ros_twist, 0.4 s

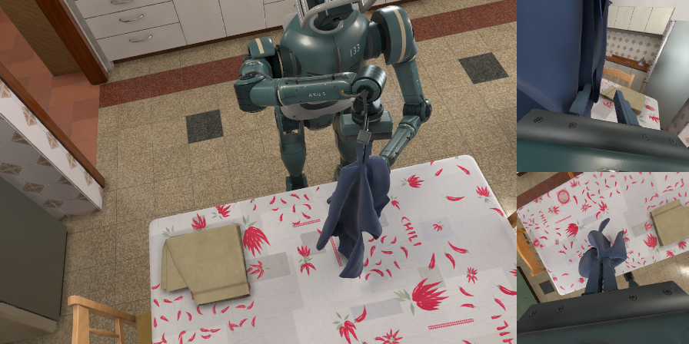R 518 -64 565, 26 -5 -96, -22 -98 -1, 4. L 470 -95 228, 46 -89 2, -89 -46 -1, 42. Base. Camera 997 -340 1404, -52 2 -85, 22 97 -11

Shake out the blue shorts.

right_twist: {linear: {x: 0.000, y: 0.000, z: 0.000}, angular: {x: 0.00, y: 0.00, z: 0.00}}
right_gripper: {position: 0.000}
left_twist: {linear: {x: 0.000, y: 0.000, z: 0.000}, angular: {x: 0.00, y: 0.00, z: 0.00}}
left_gripper: {position: 0.042}
cmd_vel: {linear: {x: 0.000, y: 0.000}, angular: {z: 0.000}}
